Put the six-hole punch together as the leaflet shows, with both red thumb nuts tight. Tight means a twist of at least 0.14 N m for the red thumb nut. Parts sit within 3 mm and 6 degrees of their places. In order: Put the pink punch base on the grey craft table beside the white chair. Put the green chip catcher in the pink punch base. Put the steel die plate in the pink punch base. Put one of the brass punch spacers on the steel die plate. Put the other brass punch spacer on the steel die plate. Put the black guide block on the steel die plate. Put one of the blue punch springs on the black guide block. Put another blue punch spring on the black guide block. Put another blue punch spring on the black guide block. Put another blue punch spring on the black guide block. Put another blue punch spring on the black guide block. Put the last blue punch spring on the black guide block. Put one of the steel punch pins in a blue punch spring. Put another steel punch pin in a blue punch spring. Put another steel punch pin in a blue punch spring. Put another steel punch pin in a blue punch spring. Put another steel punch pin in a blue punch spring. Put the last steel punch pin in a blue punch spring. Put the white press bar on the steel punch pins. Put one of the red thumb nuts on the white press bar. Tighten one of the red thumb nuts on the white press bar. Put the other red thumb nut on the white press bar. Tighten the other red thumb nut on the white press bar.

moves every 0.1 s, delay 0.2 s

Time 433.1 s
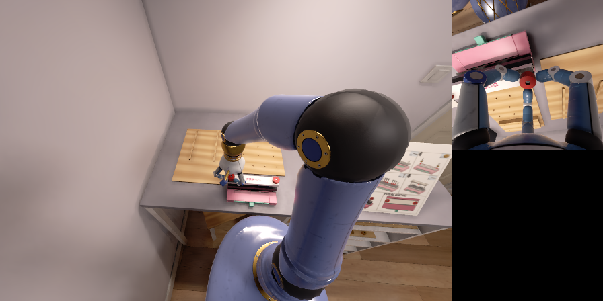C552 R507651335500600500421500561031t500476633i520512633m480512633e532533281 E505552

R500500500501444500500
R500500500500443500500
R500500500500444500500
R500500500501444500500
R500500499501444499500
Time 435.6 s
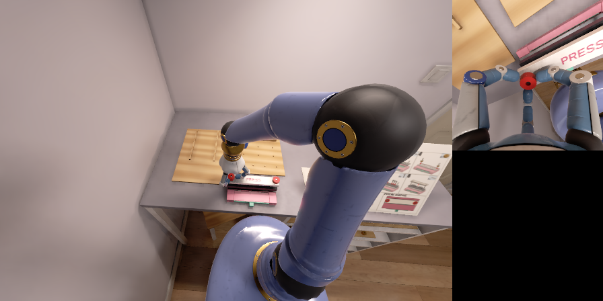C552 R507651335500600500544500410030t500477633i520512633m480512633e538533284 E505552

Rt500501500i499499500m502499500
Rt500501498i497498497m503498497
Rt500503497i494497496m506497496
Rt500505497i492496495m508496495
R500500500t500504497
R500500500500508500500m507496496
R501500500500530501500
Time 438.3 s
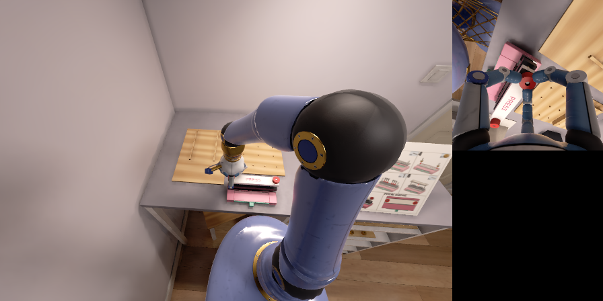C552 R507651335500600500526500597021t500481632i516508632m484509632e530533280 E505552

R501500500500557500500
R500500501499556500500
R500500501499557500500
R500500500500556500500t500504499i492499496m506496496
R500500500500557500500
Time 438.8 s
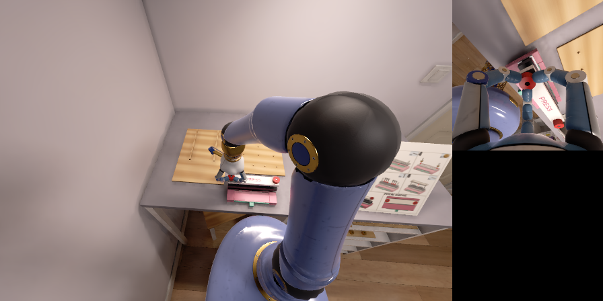C552 R507651335500600500597500525021t500481632i516508632m484509632e529533280 E505552

R501500500500556500500
R501500500500552500500
R500500500500543500500
R500500500500535500500
R500500500500531500500
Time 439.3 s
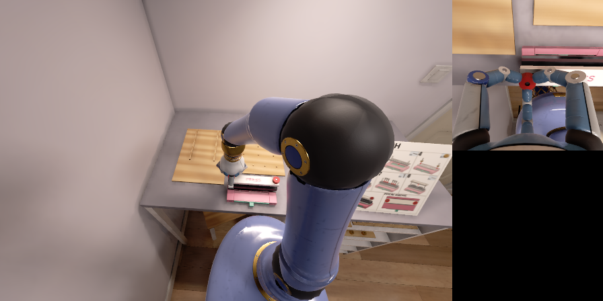C552 R507651335500600500573500432021t500481632i515509632m483509632e527533279 E505552

R500500500500522500500e494500498
hold
hold
R500500500500500500500
Ri494497497
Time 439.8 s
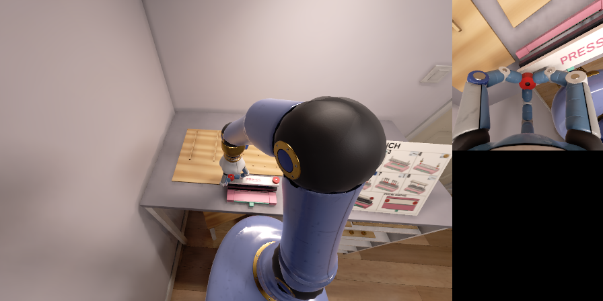C552 R507651335500600500542500409021t500481632i515509632m483509632e525533278 E505552

Rt500501499i497499498m503498498
Rt500499500i500501500m500500501
Rt500499500i501501500m499501500
Rt500498500i501501500m498501500
Rt500498500i502501500
Rt500497500i502502500m497501500
Rt500498500m498501500
Ri502501500m499501500
Rm500501500
R500500500500499500500
R500500501500483500500
R500499501500461500500
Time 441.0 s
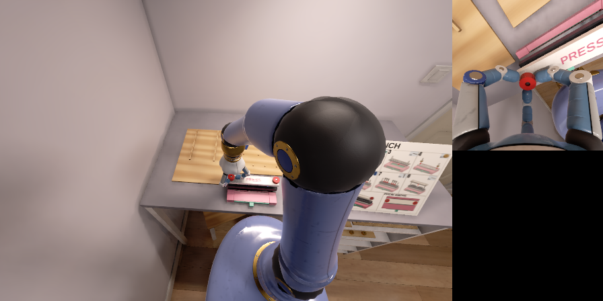C552 R507651334500600500542500409030t500477632i520511633m480511633e525533278 E505552

R500499500500448500500
R501500499500444500500
R501500499500444500500
R500500500500444500500
R500500500500443500500
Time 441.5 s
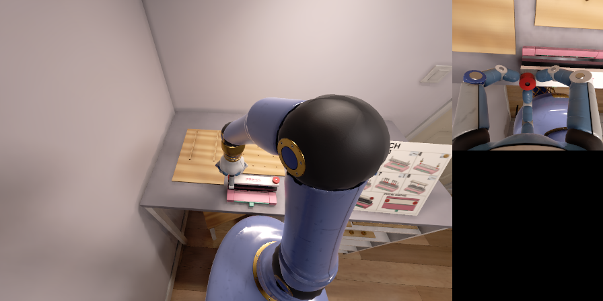C552 R507651335500600500594500466030t500477632i520511633m480511633e527533279 E505552

R500500500501444500500
R500500500501444500500
R500499500500443500500
R500499500500444500500
R500500500500444500500
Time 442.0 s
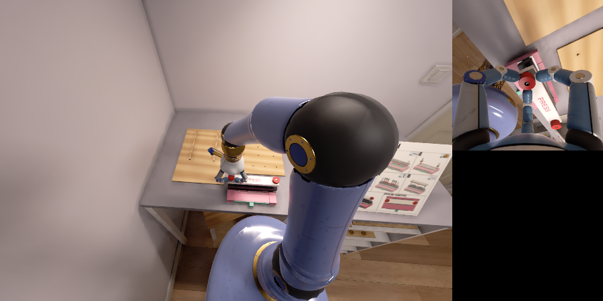C552 R507651335500600501576499565030t500477632i520511633m480511633e529533280 E505552

R500500500500444500500
R500500501500444500500
R500500500500443500500
R500500500500443500500
R500500500500445500500
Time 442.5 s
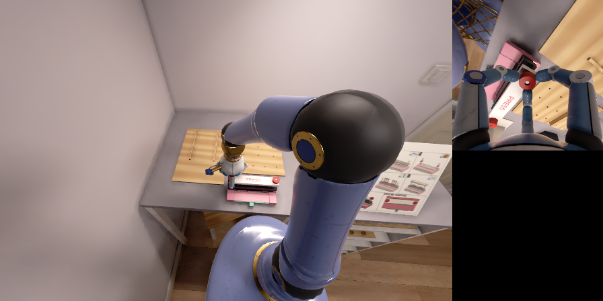C552 R507651335500600500480500598030t500477632i520511633m480511633e531533281 E505552

R500500500500445500500
R500500500501444500500
R500499500501444500500
R500499500500444500500
R500500500500443500500
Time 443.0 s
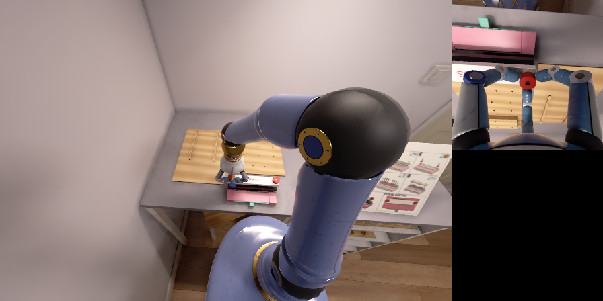C552 R507651335500600500405500532030t500477632i520511633m480511633e533533282 E505552

R500500500500444500500
R501500499501444500500
R500500500501443500500e501500500
R500500500501444500500
R500500500500444500500
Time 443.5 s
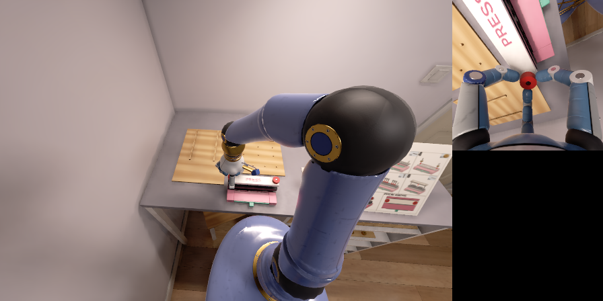C552 R507651335500600500426500433030t500477632i520511633m480511633e535533282 E505552

R501500500500444500500
R500499500501451500500
R500499500501460500500
R500500500500465500500
R500500500500472500500e507501504
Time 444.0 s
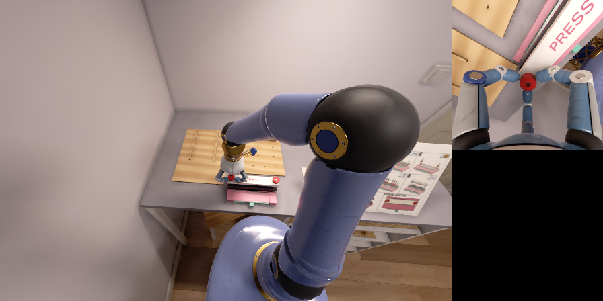C552 R507651335500600500514500401030t500477632i520511633m480511633e537533283 E505552

R500500500500485500500
hold
hold
Rt500505500i496498500m504498500
hold
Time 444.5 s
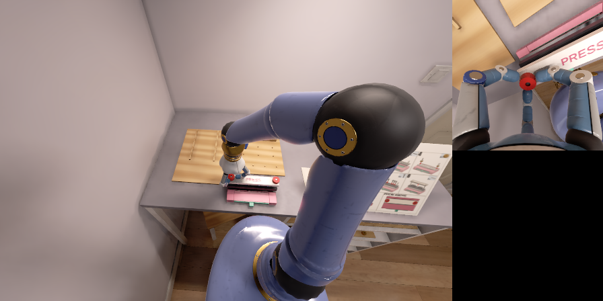C552 R507651335500600500545500411030t500477632i520511633m480511633e539534284 E505552

Rt500505500i496498500m505498500
Rt500499500i496497500m501500500
R500500500500508500500t500500499i498499499m502499499
R500500500500530500500t500502498i496498497m505497497
R500500500500548500500t500503498i495498496m506496496
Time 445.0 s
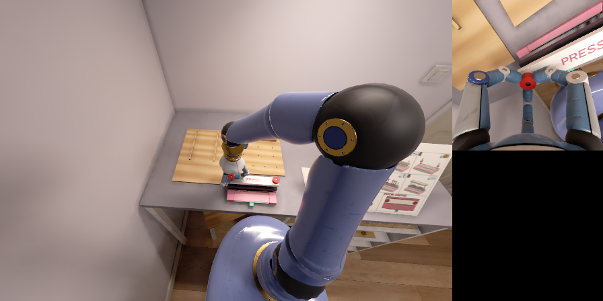C552 R507651335500600500535500406023t500480632i517509633m483510633e539534284 E505552

R500500500500556500500t500503498i494498496m506496496
R500499500500557500500m506496496
R500499500499556500500t500504498i493498496
R500499501499556500500m507495496
R500499501500556500500
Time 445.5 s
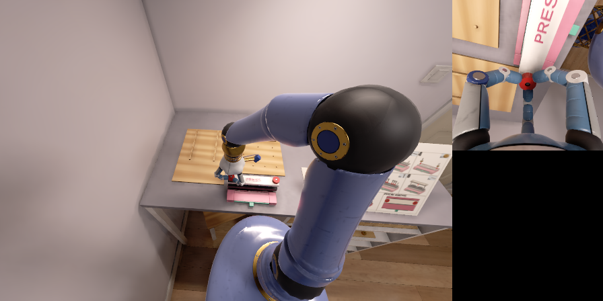C552 R507651334500600500446500416021t500481631i517508632m484510632e536533283 E505552

R499499501500557500500
R499499501499557500500i492498496
R500499501499556500500
R500500501500556500500
R500500501500556500500
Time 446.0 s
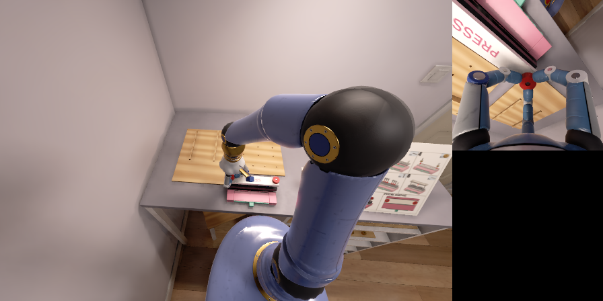C552 R507652334500600500401500515021t500482631i517508632m485510632e534533282 E505552

R500499501500557500500
R500499501499556500500
R500500501499556500500
R500500501500557500500
R501499501500556500500
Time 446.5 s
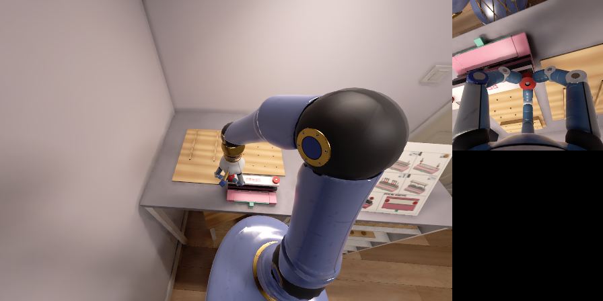C552 R507652334500600500455500589021t500481632i517508632m484510632e532533281 E505552

R501499501500557500500
R501500501500556500500
R501500501500556500500
R501500501500556500500
R501500500500556500500
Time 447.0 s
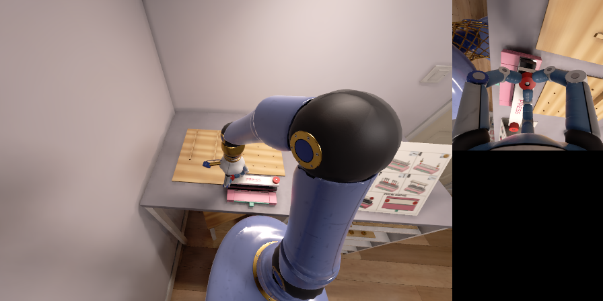C552 R507652335500600500555500584021t500481632i516507632m484509632e530533281 E505552

R501500500500556500500
R500500500500557501500
R500499500500557501500
R501499500500556500500
R500500500499556500500
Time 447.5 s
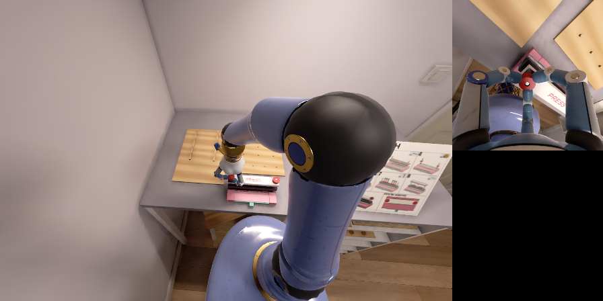C552 R507652335499600500600501494021t500481632i516508632m484509632e528533280 E505552

R500500500499556500500
R500500501500556500500
R500499501500547500500
R500499500500526500500
hold
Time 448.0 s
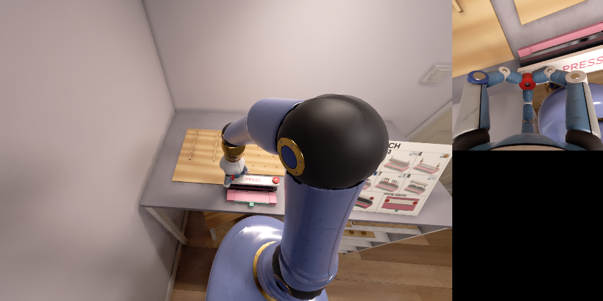C552 R507652335499600500549500413021t500482631i516508632m484510633e526533279 E505552

Rt500502499i494499497m506496496
Ri495500497m505497497
Rt500501499i497500498m503498498
Rt500501500i499500500m501499500
Rt500499500i501500500m499500500
Rt500498500
Rt500498500i502501500m498501500
Rt500497500i502502500
Rm498501500
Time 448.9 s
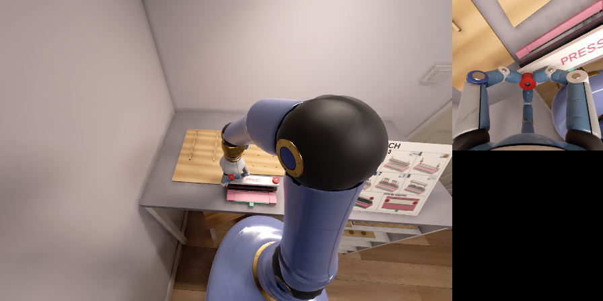C552 R507652335500600500542500409026t500479632i518509633m482511633e526533279 E505552

Ri502502500
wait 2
R500500500500492500500
R500500500500470500500t500499501
R500500500500452500500
R500500500500445500500m500500499
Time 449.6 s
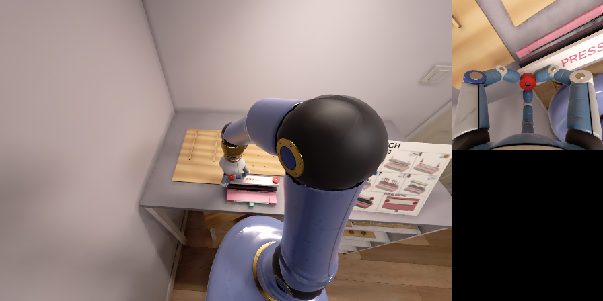C552 R507652335500600500560500420030t500477632i520511633m480512633e526533279 E505552

R500500500501444500500
R501499500501443500500
R501499500500444500500
R500500500500443500500
R500500501500443500500
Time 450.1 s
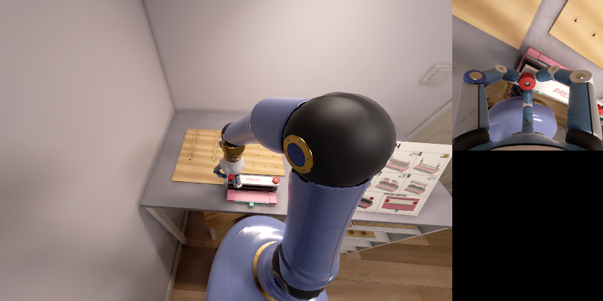C552 R507651335500600500599500510031t500476633i520511633m480512632e529533280 E505552

R500500500500444500500
R500500500500443500500
R500500500500444500500
R500500500500444500500
R500500500501444500500e500500499
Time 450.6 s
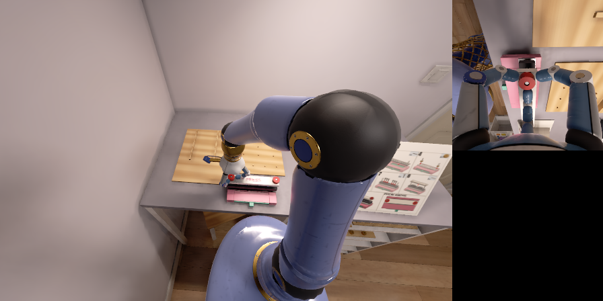C552 R507652335500600500539500592031t500476633i520511633m480512632e530533281 E505552

R501500500501444500500
R500499500500444500500
R500499500500444500500
R500500500500444500500
R500500500500444500500
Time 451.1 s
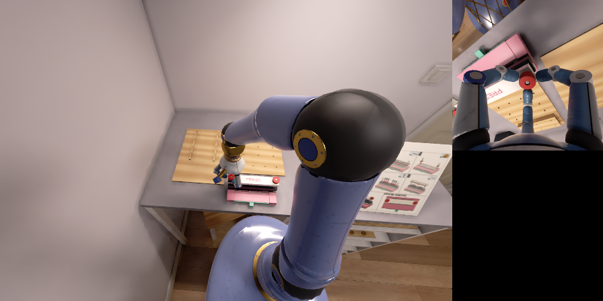C552 R507651335500600500439500580031t500476633i520511633m480512632e532533281 E505552

R500500500500444500500
R500500500500443500500
R500500500501444500500
R500500500501444500500
R500500499500444500500
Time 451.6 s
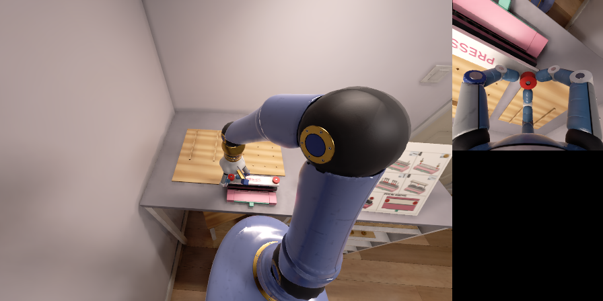C552 R507652335500600500401500487031t500476633i520511633m480512632e534533282 E505552

R500499500500443500500
R500499500501444500500
R500500500501443500500
R500500500500444500500
R500500500500446500500
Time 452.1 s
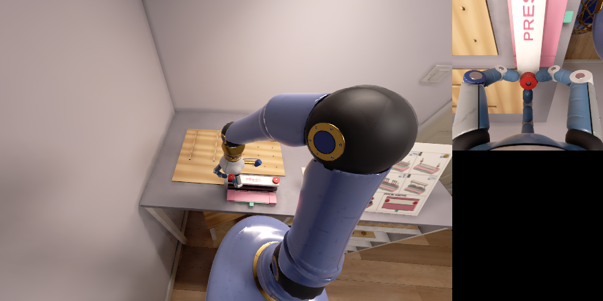C552 R507652335500600500462500407031t500476633i520511633m480512632e536533283 E505552

R500500500501453500500
R500500499501459500500
R501499500500468500500
R501499500500483500500
R500500500
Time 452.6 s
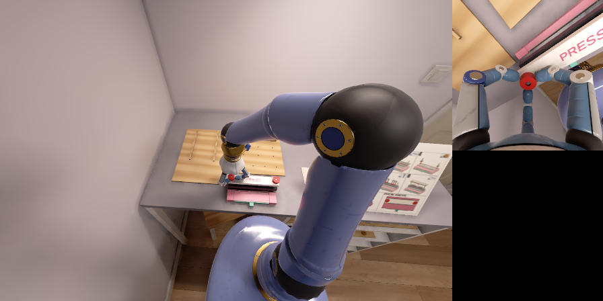C552 R507652335500600500543500410031t500476633i520511633m480512632e539534284 E505552

hold
hold
Rt500506500i495498500m504497500
hold
Ri495498500m504497500
Rt500499500i498499500m500501500
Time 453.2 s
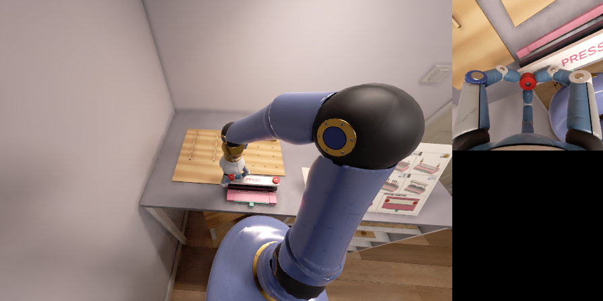C552 R507652335500600500546500411024t500480633i517510633m482510633e539534284 E505552

Rt500502498i496497497m504498497
Rt500506496i492495494m509495494
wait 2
R500499500500509500500t500504497
R500499500500527500500
R500499500499541500500
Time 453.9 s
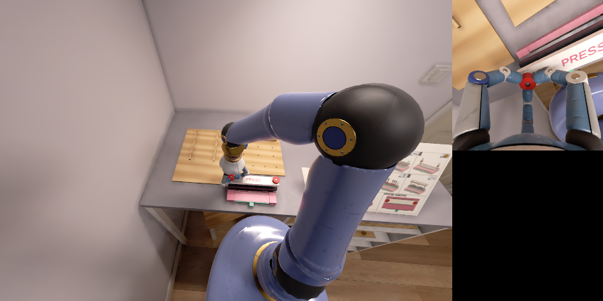C552 R507652335500600500541500409021t500482632i516509632m484510632e538534284 E505552

R500499500499547500500i491497495m507495495
R500499500500547500500t500505497i490496494m508494494
R500499500500546500500t500506497i489495493m510493494
R500499501500547500500t500507496m510493493
R500499501500547500500
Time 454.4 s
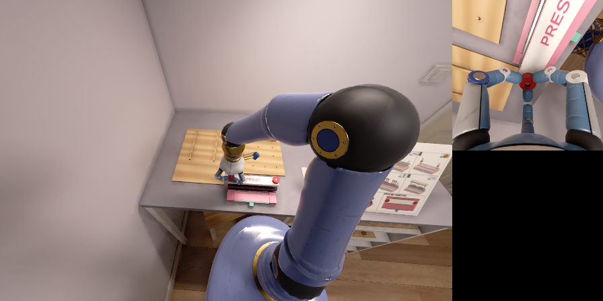C552 R507652335500600500461500408020t500482632i516508632m484509632e536533283 E505552

R499499501500547500500i488495492
R499499501499548500500
R500499501499548500500
R500499501500547500500
R500499501500547500500
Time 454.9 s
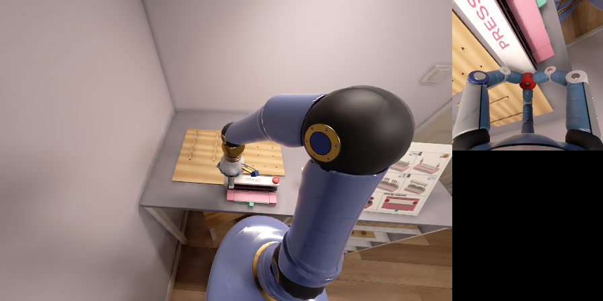C552 R507652334500600500404500472020t500482632i516508632m484509632e534533283 E505552

R500499501500547500500
R500500501500547500500
R500500501500547500500
R500499502500547500500
R500499502500547500500
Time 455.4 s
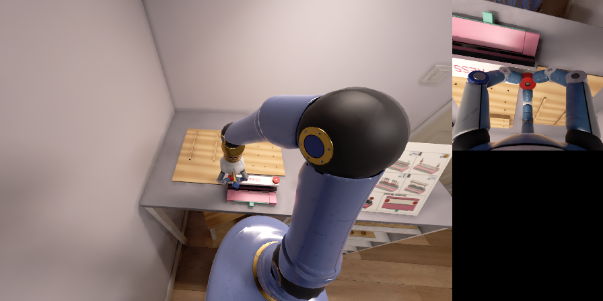C552 R507652334500600500417500556020t500482632i516508632m484509632e533533282 E505552

R500500501500546501500
R500500501500546501500
R501500501500547500500
R501500501500548500500i487497492
R501500501500547500500
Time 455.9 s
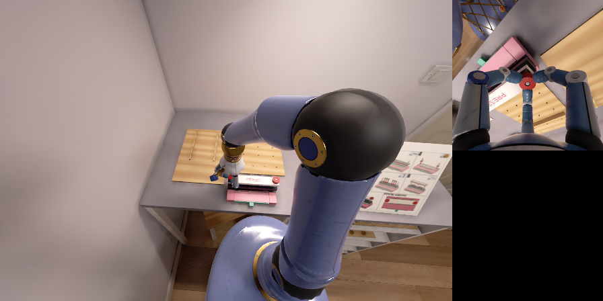C552 R507652335500600500490500599020t500481632i516508632m484509632e531533281 E505552

R501500501499547500500
R501500501499548500500
R501500501500547500500
R501500501500547500500
R501500501500547500500
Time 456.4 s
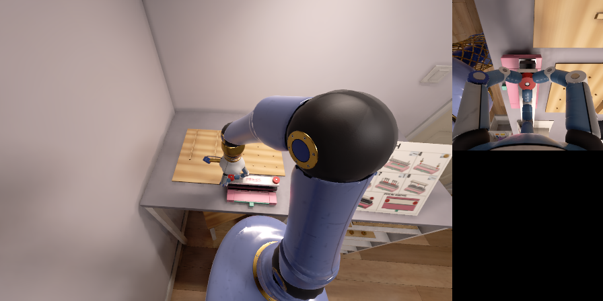C552 R507652335500600500570500571020t500481632i516508632m484509632e529533281 E505552

R501500501500547500500
R501500500500548500500
R501500500500547500500
R501500500500546500500
R500500500500547500500
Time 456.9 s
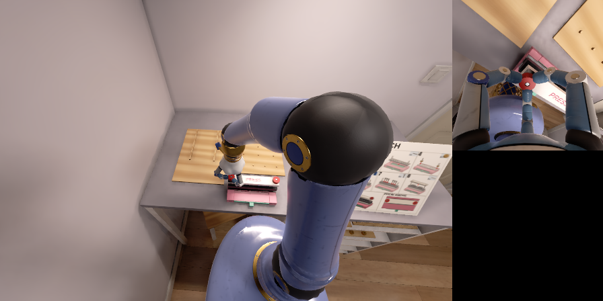C552 R507652335500600500600500491020t500481632i515509632m483509632e528533280 E505552

R500500500500548500500
R500500500499547500500
R500500500499547500500
R500499501500538500500
R500499501501520500500
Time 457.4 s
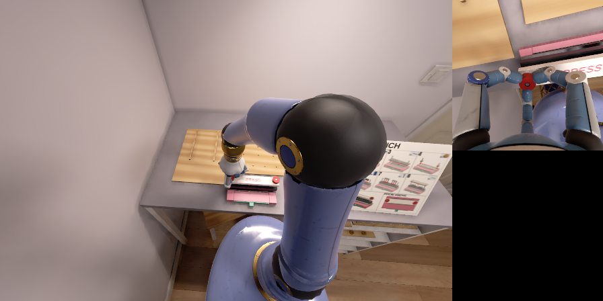C552 R507652335500600500557500418020t500482632i515509632m483509632e526533279 E505552

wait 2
Rt500505497i491496494m509494494
Rt500502499i496498498m504497498
Rt500499500i501500500m500500501
Ri501501500m499501500
R500500500t500498500i501501500m499501500
Rt500497499i502501499m498501499
Rt500497500
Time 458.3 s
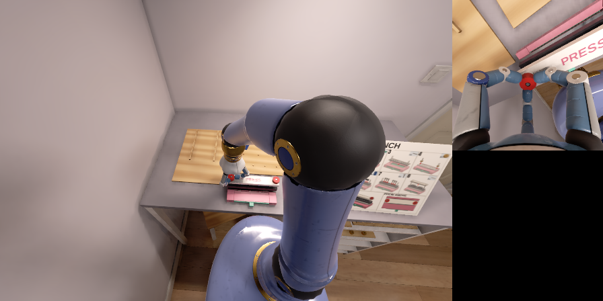C552 R507652335500600501541501409024t500481632i517510633m482511633e526533279 E505552

Ri502501500m498501500
R500500500499497500500m499500500
R500500500499479500500i502501501
R500500500500457500500t500499500
R500499500501446500500
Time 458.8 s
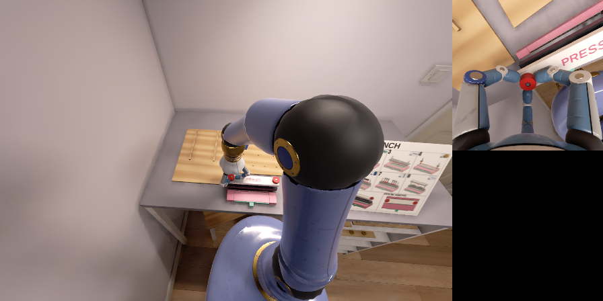C552 R507652335500600500553500415029t500478632i519512632m480511632e526533279 E505552

R500499500501444500500
R500500500500443500500m500501501
R501500500500442500500t500500501
R501500500500443500500
R500500500500444500500
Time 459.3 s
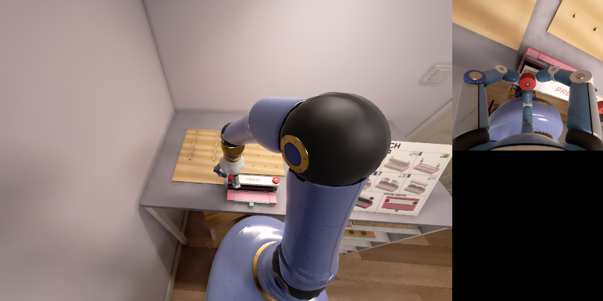C552 R507652335500600500600500503031t500477632i520512633m480512633e528533280 E505552

R500500500500443500500
R500500500500444500500
R500500500500443500500
R500500500500443500500
R500499500500443500500
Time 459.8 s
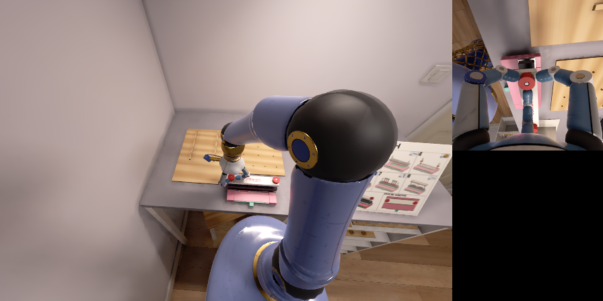C552 R507652335500600500537500593031t500477633i520512633m480512633e530533281 E505552

R500499500500443501500
R500500500500443501500
R500500500500444500500
R500500500500443500500e500500500
R500500500500444500500
